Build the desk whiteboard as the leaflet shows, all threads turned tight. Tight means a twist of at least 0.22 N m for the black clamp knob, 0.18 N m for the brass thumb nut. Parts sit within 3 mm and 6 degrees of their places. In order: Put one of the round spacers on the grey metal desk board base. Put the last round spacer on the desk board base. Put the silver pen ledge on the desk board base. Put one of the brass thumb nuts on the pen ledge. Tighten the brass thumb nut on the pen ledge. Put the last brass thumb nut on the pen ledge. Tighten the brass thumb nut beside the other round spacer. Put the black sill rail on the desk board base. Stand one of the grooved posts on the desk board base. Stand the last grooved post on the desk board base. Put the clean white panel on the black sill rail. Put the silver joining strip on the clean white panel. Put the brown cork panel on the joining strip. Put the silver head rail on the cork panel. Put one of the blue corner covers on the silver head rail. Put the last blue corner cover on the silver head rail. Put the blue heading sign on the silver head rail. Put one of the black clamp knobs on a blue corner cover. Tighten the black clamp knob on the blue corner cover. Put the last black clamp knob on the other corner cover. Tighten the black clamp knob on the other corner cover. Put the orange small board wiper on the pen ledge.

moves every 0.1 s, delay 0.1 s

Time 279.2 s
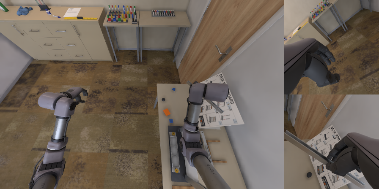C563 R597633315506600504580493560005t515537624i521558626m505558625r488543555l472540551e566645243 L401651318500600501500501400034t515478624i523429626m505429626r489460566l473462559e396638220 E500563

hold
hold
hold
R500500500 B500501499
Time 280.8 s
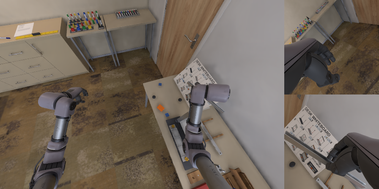C563 R599634315505600504579493561006t515537624i521557626m505557625r488543555l472540551e569645242 L401651318500600500500500400034t515478624i523429626m505429626r489460566l473462559e396638220 E500563

B515547418
B515546421
B515546421
B514544424
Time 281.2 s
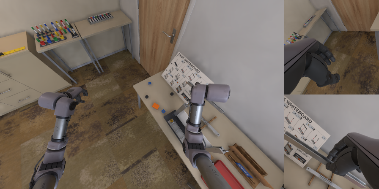C563 R599634315505600504579493561006t515537624i521557626m505557625r488543555l472540551e569645242 L401651318500600500500500400034t515478624i523429626m505429626r489460566l473462559e396638220 E500563

B513543425
B512541429
B512538435
B510534442
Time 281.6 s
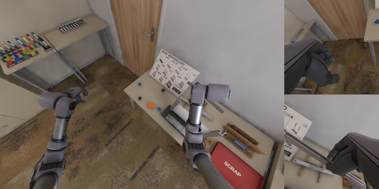C563 R599634315505600504579493561006t515537624i521557626m505557625r488543555l472540551e569645242 L400651318500600500500500400034t515478624i523429626m505429626r489460566l473462559e397638220 E500563

B509530448
B508526454
B506521463
B504516472
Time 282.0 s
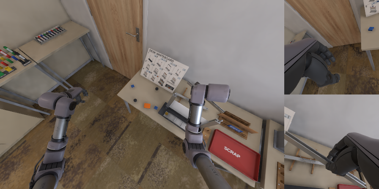C563 R599634315505600504579493561006t515537624i521557626m505557625r488543555l472540551e569645242 L400651318499600500500500400034t515478624i523429626m505429626r489460566l473462559e397638220 E500563

B503511481
B501506490
hold
hold
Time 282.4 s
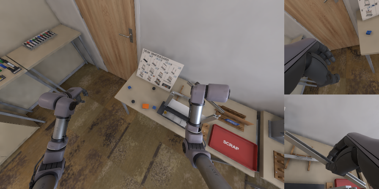C563 R599634315505600504579493561006t515537624i521557626m505557625r488543555l472540551e568645242 L400651318500600501500501400034t515478624i523429626m505429626r489460566l473462559e396638220 E500563

hold
hold
hold
hold
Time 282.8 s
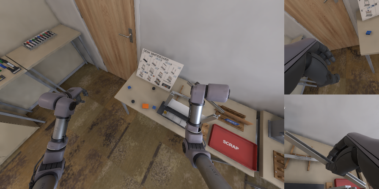C563 R599634315506600504579493561006t515537624i521557626m505557625r488543555l472540551e568645242 L401651318500600501500501400034t515478624i523429626m505429626r489460566l473462559e396638220 E500563

R496504497500495500500
R491508494500490500500
R486511490500486500500
R483513488500483500500
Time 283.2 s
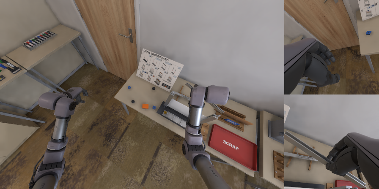C563 R597636314505600505575493566006t515537624i521557626m505557625r488543555l472540551e568647239 L401651318500600501500501400034t515478624i523429626m505429626r489460566l473462559e396638220 E500563

R481514486501483500500
R480514486501485501500
R486515490500490501500
R493514495500495500500
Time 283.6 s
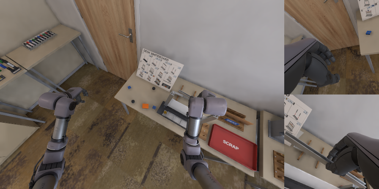C563 R589642308504600507556492582006t515537624i521557626m505557625r488543555l472540551e565652228 L400651318500600501500501400034t515478624i523429626m505429626r489460566l473462559e396638220 E500563

R498508499
R500502500500499501500
hold
R500499500500500500500
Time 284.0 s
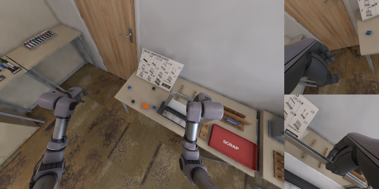C563 R587646307503600507552493585006t515537624i521557626m505557625r488543555l472540551e564653223 L400651318500600501500501400034t515478624i523429626m505429626r489460566l473462559e396638220 E500563

hold
hold
R501502500
R501505500
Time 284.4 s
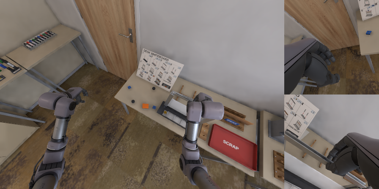C563 R587646307503600507552493585006t515537624i521557626m505557625r488543555l472540551e564653223 L400651318500600501500501400034t515478624i523429626m505429626r489460566l473462559e396638220 E500563

R501507500500500501500
R501507501
R501506501
R500505500500500501500
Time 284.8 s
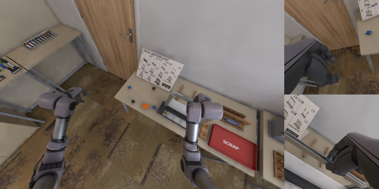C563 R587648307502600507552493585006t515537624i521557626m505557625r488543555l472540551e565653221 L401651318500600501500501400034t515478624i523429626m505429626r489460566l473462559e396638220 E500563

hold
R500501500
hold
hold
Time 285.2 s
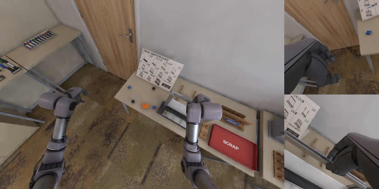C563 R587650307501600507552493585006t515537624i521557626m505557625r488543555l472540551e566653220 L401651318500600501500501400034t515478624i523429626m505429626r489460566l473462559e396638220 E500563

hold
R500507500
R500515500
R500521499
R500524499
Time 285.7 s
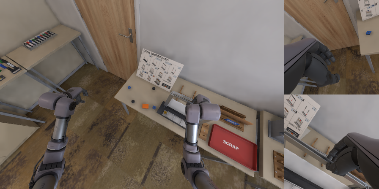C563 R587653307502600507552494585006t515537624i521557626m505557625r488543555l472540551e565654218 L401651318500600501500501400034t515478624i523429626m505429626r489460566l473462559e396638220 E500563

R500522500
R500517500
R500510500
hold
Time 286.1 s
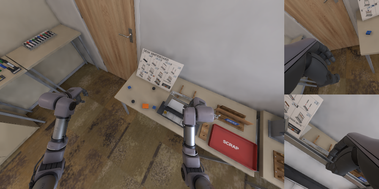C563 R587663307502600506552494585006t515537624i521557626m505557625r488543555l472540551e565655212 L401651318500600501500501400034t515478624i523429626m505429626r489460566l473462559e396638220 E500563

Rt505526489i499483492m500488494
hold
R500500500
R500503500
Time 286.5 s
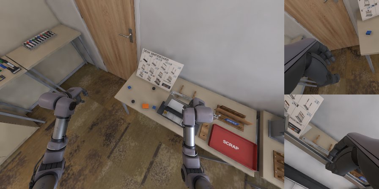C563 R587663307502600507552493585005t516536624i521557625m505557625r488543555l472540551e565655212 L401651318500600501500501400034t515478624i523429626m505429626r489460566l473462559e396638220 E500563

R500505500
R500506500
R501507501
R500507500
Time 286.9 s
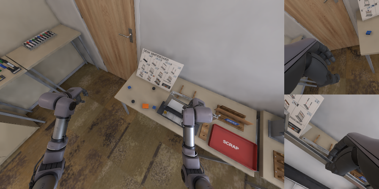C563 R587665307502600507552493585005t516536624i521557625m505556624r488543555l472540551e565655211 L401651318500600501500501400034t515478624i523429626m505429626r489460566l473462559e396638220 E500563

Ri499484493m500490495
hold
hold
R499504498
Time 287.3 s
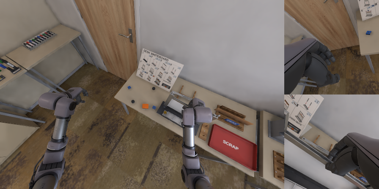C563 R587665308502600507552493585005t516536624i521556625m505556624r488543555l472540551e565655211 L401651318500600501500501400034t515478624i523429626m505429626r489460566l473462559e396638220 E500563

R499501498499499500500
R499498498
R499496499
hold
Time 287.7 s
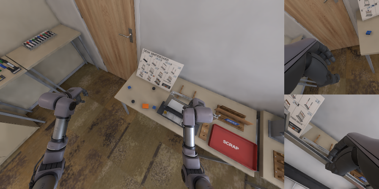C563 R587664307502600507551494586005t516536624i521557625m505556624r488543555l472540551e565655211 L401651318500600501500501400034t515478624i523429626m505429626r489460566l473462559e396638220 E500563

hold
Rt503527488
hold
hold
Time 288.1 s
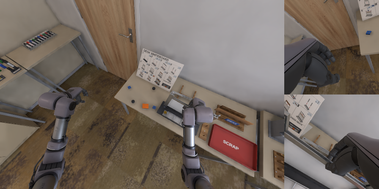C563 R587664307502600507551494586005t515536624i521557625m505556624r488543555l472540551e565655212 L401651318500600501500501400034t515478624i523429626m505429626r489460566l473462559e396638220 E500563

R501502500
R501505500
R501507500
R500506501
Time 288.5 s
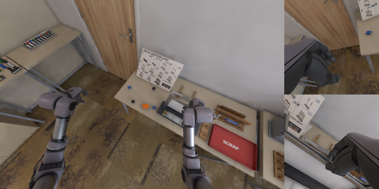C563 R587665307502600507551494586005t515536624i521556625m505556624r488543555l472540551e565655211 L401651318500600501500501400034t515478624i523429626m505429626r489460566l473462559e396638220 E500563

R500504501
R500501500
hold
hold
hold
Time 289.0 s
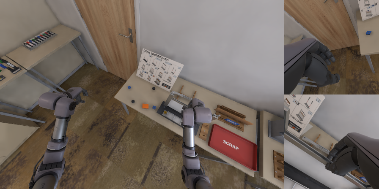C563 R587666307502600507551494586005t515536624i521556625m505556624r488543555l472540551e565655210 L401651318500600501500501400034t515478624i523429626m505429626r489460566l473462559e396638220 E500563

hold
Rt502514495i499492497m500495498
Rt499500500i500499500m500499500
Rt500499500i500501500m500501500
hold
Rt500500499i500501500m500501500
Ri500501500m500501500
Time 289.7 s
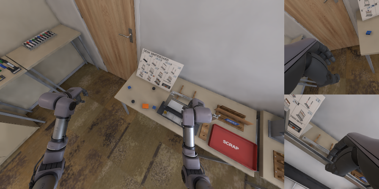C563 R587666307502600507551493586009t515534625i521558625m505558625r488543555l472540551e565655210 L401651318500600501500501400034t515478624i523429626m505429626r489460566l473462559e396638220 E500563

Rt500496500i500505500m500505500
Rt500493500i501507500m500508500r500498504l500499504
Rt500494500m500506500r500497506l501497505
Rt500498500i500503500r500498507l501498506
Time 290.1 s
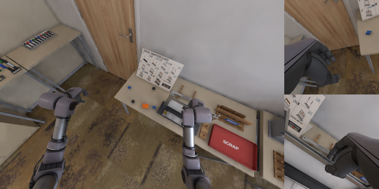C563 R587666307502600507551494586017t515530624i522563625m505563625r488543556l472540552e565655210 L401651318500600501500501400034t515478624i523429626m505429626r489460566l473462559e396638220 E500563

Rr500499506l500499504
Rr500499504l500500503
R500496500l500500502
R500490500r500500501
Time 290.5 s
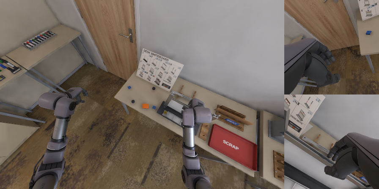C563 R587666307502600507551494586023t515528624i522566625m505566625r489540564l473538558e565655210 L401651318500600501500501400034t515478624i523429626m505429626r489460566l473462559e396638220 E500563

R502484502500499500500r500500501
R507481506500498500500
R510484508
R511491508500499499500
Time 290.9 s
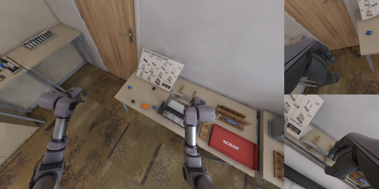C563 R589660308502600507550493586023t515528624i522566625m505566625r489540566l473538559e568654214 L400651318500600501500501400034t515478624i523429626m505429626r489460566l473462559e396638220 E500563

R514495511501498499500
R521496517501496498500
R523495518500496498500
R517495514500498499500
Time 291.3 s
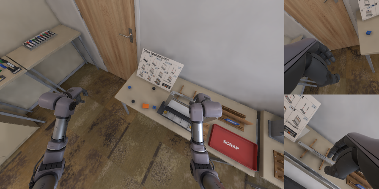C563 R595657314503600507547492588022t515528624i522566625m505566625r489540566l473538559e578652218 L400651318500600501500501400034t515478624i523429626m505429626r489460566l473462559e396638220 E500563

R509498508
R504500503501499500500
R501500501
R500500500500500499500
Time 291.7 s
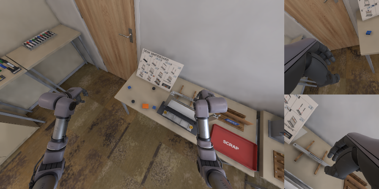C563 R601656318504600508544491589022t515528624i522566625m505566625r489540566l473538559e585649221 L400651318500600501500501400034t515478624i523429626m505429626r489460566l473462559e396638220 E500563

hold
hold
B499496500
B497486500
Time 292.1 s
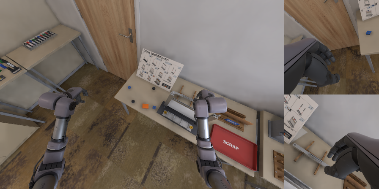C563 R601656318504600508544491589022t515528624i522566625m505566625r489540566l473538559e584649221 L400651318500600501500501400034t515478624i523429626m505429626r489460566l473462559e396638220 E500563

B495473500
B493459499
B491450499
B489444499
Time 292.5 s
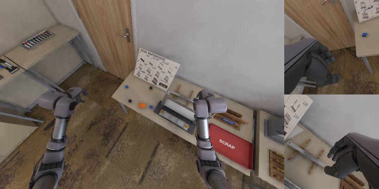C563 R600656318504600508544491589022t515528624i522566625m505566625r489540566l473538559e584649221 L400651318500600501500501400034t515478624i523429626m505429626r489460566l473462559e396638220 E500563

B488442499
B489445498
B491452499
B493461499
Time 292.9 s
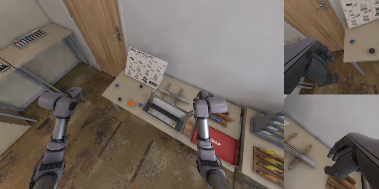C563 R601656318505600508544491589022t515528624i522566625m505566625r489540566l473538559e584649221 L401651317500600501500501400034t515478624i523429626m505429626r489460566l473462559e396638220 E500563

B495474499
B498488500
hold
hold
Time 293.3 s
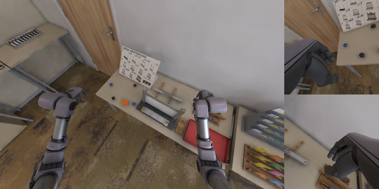C563 R601656318505600508544491589022t515528624i522566625m505566625r489540566l473538559e584649221 L401651317500600501500501400034t515478624i523429626m505429626r489460566l473462559e396638220 E500563

hold
hold
hold
hold
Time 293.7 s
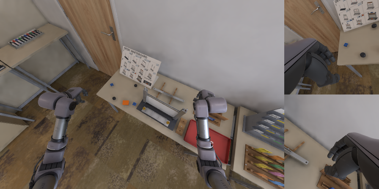C563 R601656318505600508544491589022t515528624i522566625m505566625r489540566l473538559e584649221 L401651318500600501500501400034t515478624i523429626m505429626r489460566l473462559e396638220 E500563

R507505499
R516511498
R527520497
R536527496
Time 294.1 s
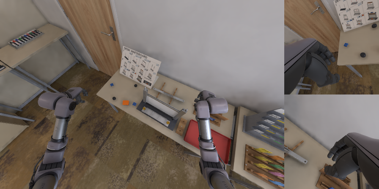C563 R604658318504600508544491589022t515528624i522566625m505566625r489540566l473538559e588648219 L400651318500600501500501400034t515478624i523429626m505429626r489460566l473462559e396638220 E500563

R542531494
R544531494
R545532495
R544532495
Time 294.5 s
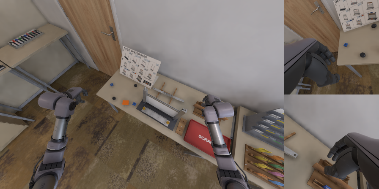C563 R621671316504600507544492589022t515528624i522566625m505566625r489540566l473538559e604641210 L401651318500600501500501400034t515478624i523429626m505429626r489460566l473462559e396638220 E500563

R544533494
R544533494
R543532495
R539529496
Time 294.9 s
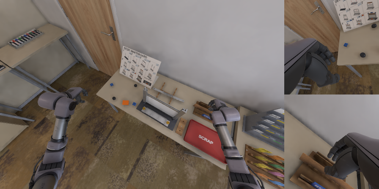C563 R641686313504600507544492589022t515528624i522566625m505566625r489540566l473538559e612636207 L401651318500600501500501400034t515478624i523429626m505429626r489460566l473462559e396638220 E500563

R530522497
R519514498
R509507499
hold
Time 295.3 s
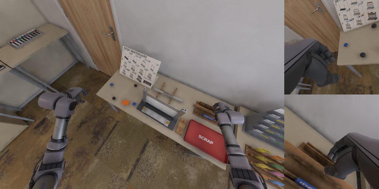C563 R654695312504600508544491589022t515528624i522566625m505566625r489540566l473538559e613635211 L401651318500600501500501400034t515478624i523429626m505429626r489460566l473462559e396638220 E500563

hold
R500500500
R500501500
R501508500
R501515500
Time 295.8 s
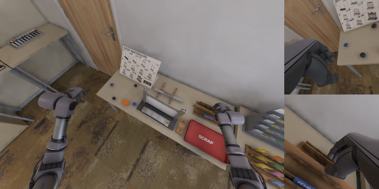C563 R655696312504600508544491589022t515528624i522566625m505566625r489540566l473538559e612635211 L401651318500600501500501400034t515478624i523429626m505429626r489460566l473462559e396638220 E500563

R500521500
R500524500
R500520500
R500513500
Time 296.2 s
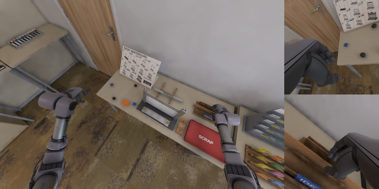C563 R655706312504600508544491589022t515528624i522566625m505566625r489540566l473538559e607638216 L400651318500600501500501400034t515478624i523429626m505429626r489460566l473462559e396638220 E500563

R500506500
R500502500
hold
Rt500501500i500498500m500499500
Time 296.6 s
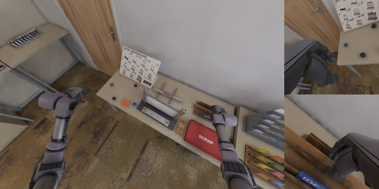C563 R655708312504600508544491589022t515528624i522566625m505566625r489540566l473538559e607638217 L401651318500600501500501400034t515478624i523429626m505429626r489460566l473462559e396638220 E500563

Rt500505500i500495500m500496500
hold
Rt500504500i500495500m500496500
Rt500504500i500495500m500496500
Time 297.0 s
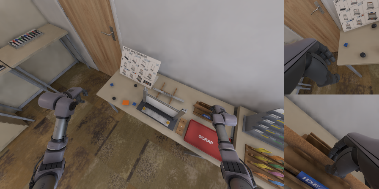C563 R655708312504600508544491589014t515532624i522561625m505562625r489540566l473538559e607639217 L401651318500600501500501400034t515478624i523429626m505429626r489460566l473462559e396638220 E500563

Rt500504500i500495500m500496500
Rt500504500i499494500m500496500
Rt500504500i499494500m500496500
Rt500504500m500496500
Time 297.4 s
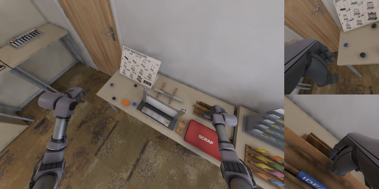C563 R655708312504600508544491589005t515537624i521555626m505557625r489540566l473538559e607638217 L401651318500600501500501400034t515478624i523429626m505429626r489460566l473462559e396638220 E500563

Rt500499500i500499499m500496500
Rm500496500
Rt501507498i500495498m500499499
Rt502518494i499490497m500495497r500501498l500500498
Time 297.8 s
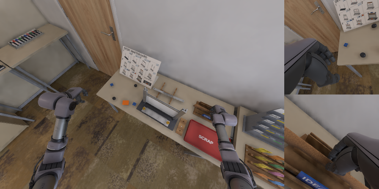C563 R655708312504600508544491589003t515536625i521554625m505553625r489540566l473538559e607638217 L401651318500600501500501400034t515478624i523429626m505429626r489460566l473462559e396638220 E500563

Rt503528489i499486495m500491494r500500497
Rt503528487i499483493m500489493r500500497l500500497
R500496500r500500497
R500491500m500489494r500500497l500500498
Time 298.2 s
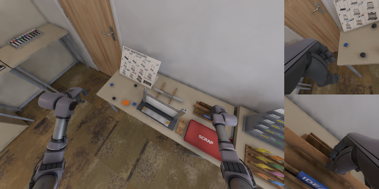C563 R655707312504600508544491589000t515540624i521553626m505553624r489540562l473538556e607638217 L400651318500600501500501400034t515478624i523429626m505429626r489460566l473462559e396638220 E500563

R500485500r500500497l500500498
R500480500r500500497l500500498
R500481500
R500485500r500501497l500501498
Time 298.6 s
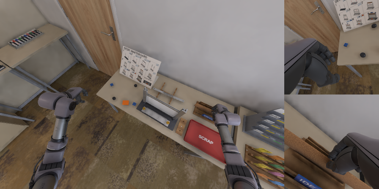C563 R655701311505600508544491589000t515540624i521553626m505553624r489540559l473538554e609637214 L401651318500600501500501400034t515478624i523429626m505429626r489460566l473462559e396638220 E500563

R500493500
R500498500
Rr500501499l500501498
hold
R499499500
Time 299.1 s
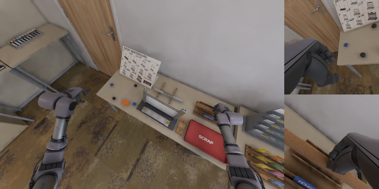C563 R655698311505600508544491589000t515540624i521553626m505553624r488542556l472539552e611636212 L400651318500600501500501400034t515478624i523429626m505429626r489460566l473462559e396638220 E500563

R495494500
R489488501
R479478502500501500500
R470469502
